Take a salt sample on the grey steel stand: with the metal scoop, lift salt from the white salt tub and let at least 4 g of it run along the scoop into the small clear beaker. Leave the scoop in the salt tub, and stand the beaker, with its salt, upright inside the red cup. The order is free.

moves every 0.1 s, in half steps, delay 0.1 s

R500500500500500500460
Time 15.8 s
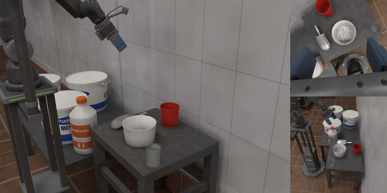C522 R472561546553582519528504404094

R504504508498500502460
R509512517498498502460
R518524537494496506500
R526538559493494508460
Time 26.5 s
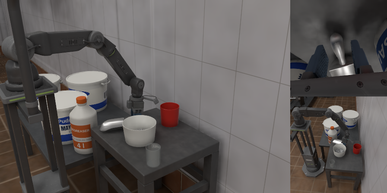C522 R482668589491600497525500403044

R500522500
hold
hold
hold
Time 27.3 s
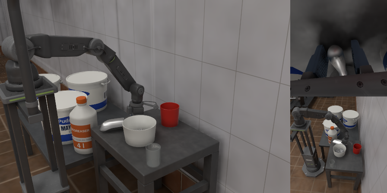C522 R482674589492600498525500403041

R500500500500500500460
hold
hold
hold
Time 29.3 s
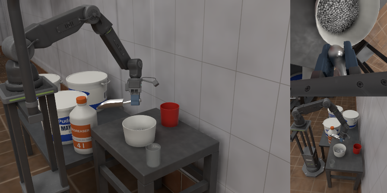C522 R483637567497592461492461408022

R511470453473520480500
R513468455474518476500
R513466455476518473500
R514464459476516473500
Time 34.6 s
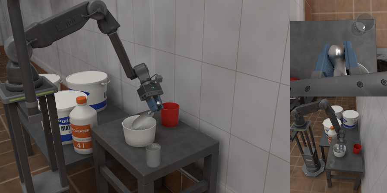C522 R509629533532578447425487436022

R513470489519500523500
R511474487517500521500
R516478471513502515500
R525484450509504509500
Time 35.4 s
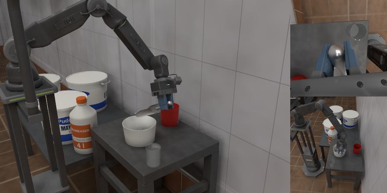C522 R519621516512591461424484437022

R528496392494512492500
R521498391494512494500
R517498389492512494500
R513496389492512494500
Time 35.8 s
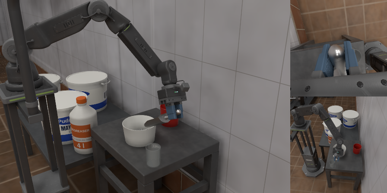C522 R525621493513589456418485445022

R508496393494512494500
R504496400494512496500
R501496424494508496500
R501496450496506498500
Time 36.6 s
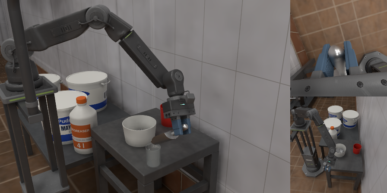C522 R527620463512585448411485456022

hold
hold
R498496504496500498500
R494490506492500494500
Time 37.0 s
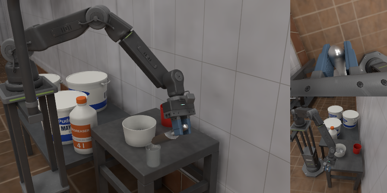C522 R527620463512585448411485456022

R491484513487500491500
R487478519481500487500
R483476525475500483500
R482476529473500482500
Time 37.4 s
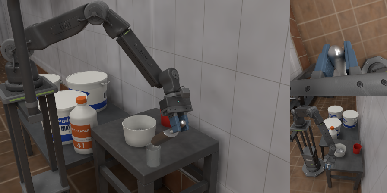C522 R525617466517578440411487457022

R478478533471500480500
R476476538471500480500
R472478540469500478500
R471478544469500478500
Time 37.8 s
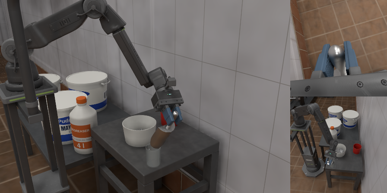C522 R520612473527561426409491459022

R469482546467500478500
R467484548467500478500
R467488550467500478500
R465490552469500478500
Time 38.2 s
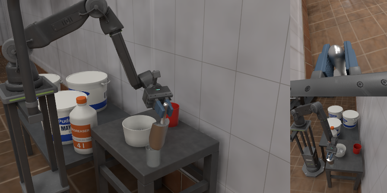C522 R514608482535536414408496461022

R463492554467500478500
R463496554467502480500
R465498550469502480500
R469500546473500482500
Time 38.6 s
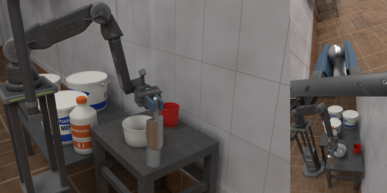C522 R506606494539509408408502461022

R472502540477500483500
R476502536479500485500
R478502531481500487500
R480504531481500489500
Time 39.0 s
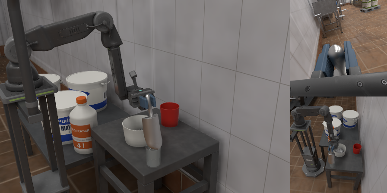C522 R500607502539488409408506460022

R480504529481502489500
R480506531481500487500
R480506529483500487500
R482506527483500489500
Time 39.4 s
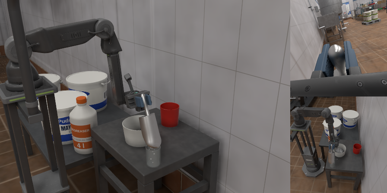C522 R496607509537472411409509460022

R487506519487500491500
R491504513492500494500
R496502506
R500500500
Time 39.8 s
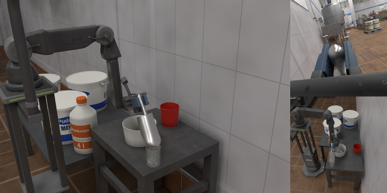C522 R493609514535462414410511459022

R506498492504500502500
R511494483508500506500
R518490471517500511500
R526486460523500517500
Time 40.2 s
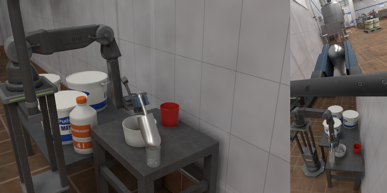C522 R494608511536466413409510459022

R531484454527500518500
R535484450529500520500
R535484448529500520500
R535482450529500520500
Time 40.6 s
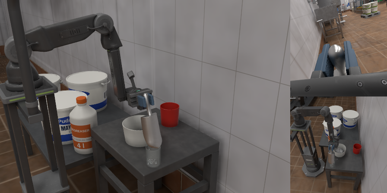C522 R500605503538486409408506460022

R533482452529500518500
R529484456527500516500
R522488465521500513500
R515492477513500509500
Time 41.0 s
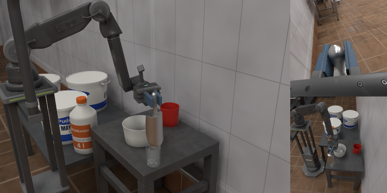C522 R507602493538511408408502461022

R507496490
hold
R500500500500500500500
hold
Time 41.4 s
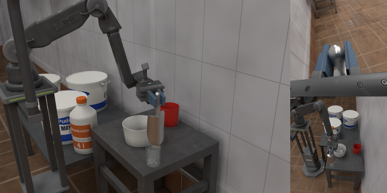C522 R509601489538518409408500461022

hold
R499500516504500502500
R496502534506502506500
R492502563510502507500
R489502585517502511500
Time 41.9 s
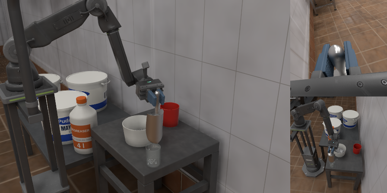C522 R508601494537522410407499462022

R484502599521502513500
R478506604521502513500
R472508606521500515500
R470508604523500515500
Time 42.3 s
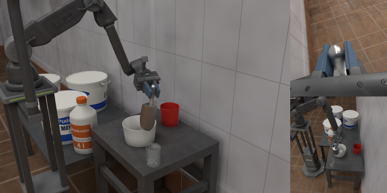C522 R504602518533540414407495462022

R468512596523498515500
R471520582525498515500
R481538553527498516500
R495556524527498518500
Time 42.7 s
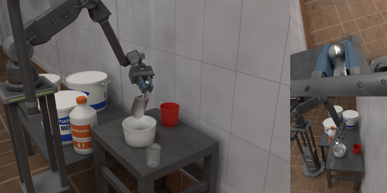C522 R498606534529556422409492460022

R506576498529500520500
R513588481531500520500
R515594477531500520500
R513596481531500520500
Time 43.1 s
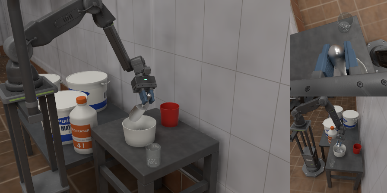C522 R500625533518576438410487458022

R511596483531500520500
R509590485527498518500
R506574492521498515500
R504556496517500511500
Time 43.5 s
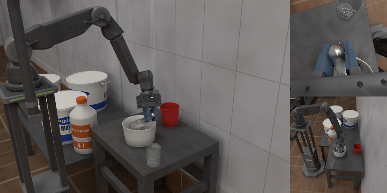C522 R502642530509588453412484455022

R502536496510500505500
R502522498506500504520
R500510500
hold
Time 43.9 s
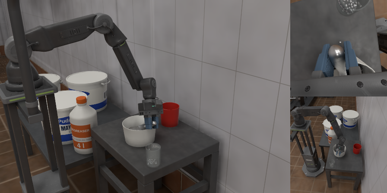C522 R502649529505591459413484454022

hold
hold
hold
hold
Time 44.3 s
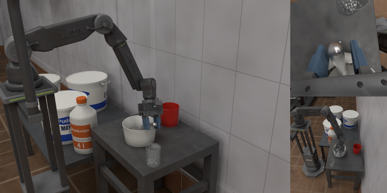C522 R502649529505591459413484454042

hold
hold
hold
hold
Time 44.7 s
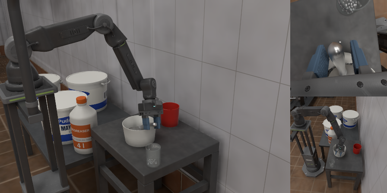C522 R502649529505591459413484454042

hold
hold
hold
hold
hold
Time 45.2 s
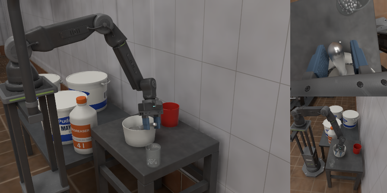C522 R502649529505591459413484454042

hold
hold
hold
hold
hold
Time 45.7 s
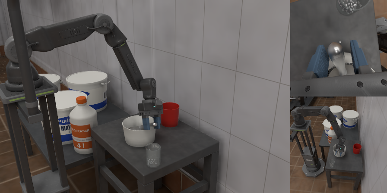C522 R502649529505591459413484454042

hold
hold
hold
hold
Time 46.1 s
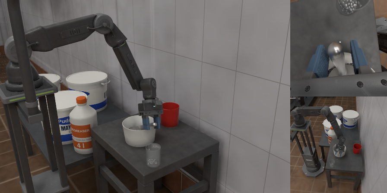C522 R502649529505591459413484454042

hold
R500486504
R500466508
R499438512
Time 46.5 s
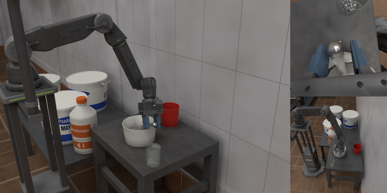C522 R502647530505591459413484454042

R497420512500502502488
R496428500502504508500
R495452478507506514500
R493484448511510519500
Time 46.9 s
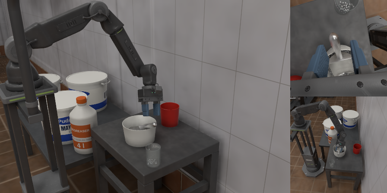C522 R501633530501592460413481455042

R492508430516514525500
R490522427522514527500
R486526431526512524500
R486524439529512520500
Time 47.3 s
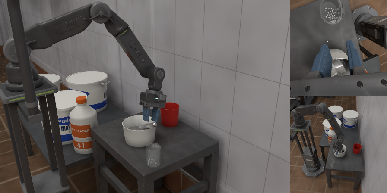C522 R499634517481595473413472460030

R489524445531510518500
R491520450535510514500
R491518456535508510500
R496516462536508504500
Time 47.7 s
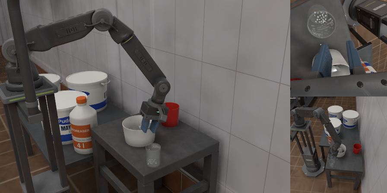C522 R497639505469595498413471460030

R498514464536508500500
R502510466538506496500
R506508468538506494500
R508506469533506490500
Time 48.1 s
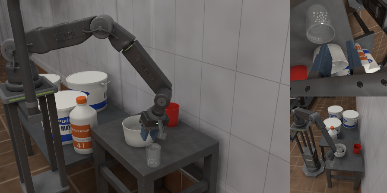C522 R497642498470592525411483458030

R510504473529506486500
R509502479523504489500
R507500486516502493500
R502502494508500496500
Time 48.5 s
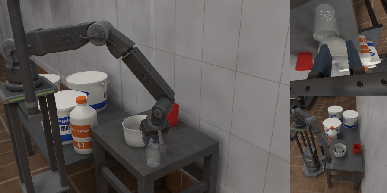C522 R499642493479587544409498459030

R500500498
hold
hold
hold
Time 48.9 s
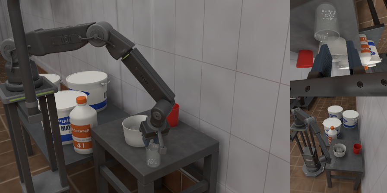C522 R499642492480587546409500459030

hold
hold
hold
hold
hold
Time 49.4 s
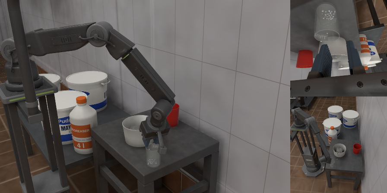C522 R499642492480587546409500459030

hold
hold
hold
hold
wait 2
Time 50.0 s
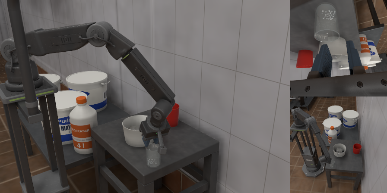C522 R499642492480587546409500459030

hold
hold
hold
hold
hold
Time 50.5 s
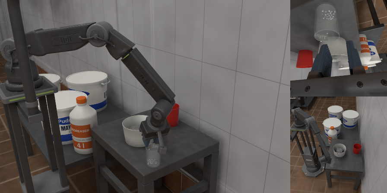C522 R499642492480587546409500459030

hold
hold
hold
hold
hold
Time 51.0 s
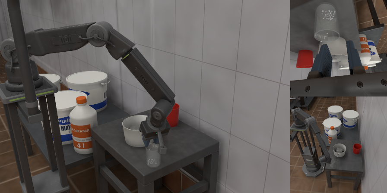C522 R499642492480587546409500459030

hold
hold
R497510512
R492520527
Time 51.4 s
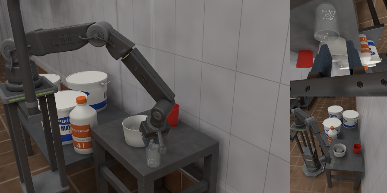C522 R499642493480587546409500459030

R484538539
R483552543
R488556533
R495548516
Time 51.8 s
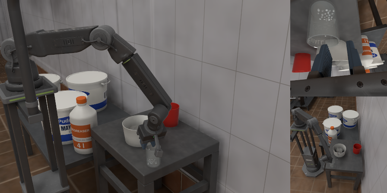C522 R496651500479587546409500459030

R498532504
R500520500
R500508500
hold
